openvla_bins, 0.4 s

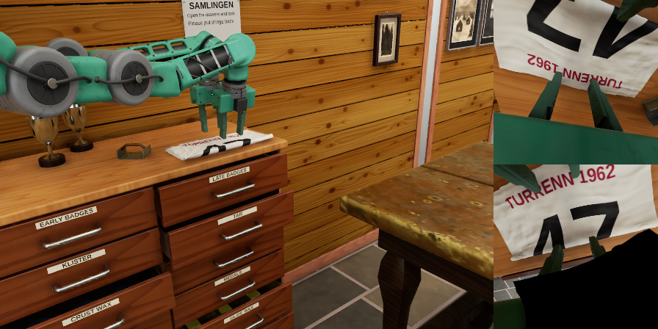R -44 -85 1166, -8 85 52, 84 -23 50, 46. L -105 -109 1246, 5 94 35, -82 24 -53, 46. Base. Camera 1309, -5 -94 -34

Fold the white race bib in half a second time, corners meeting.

129 146 136 128 128 128 113 131 146 136 118 130 121 113 128 128 128
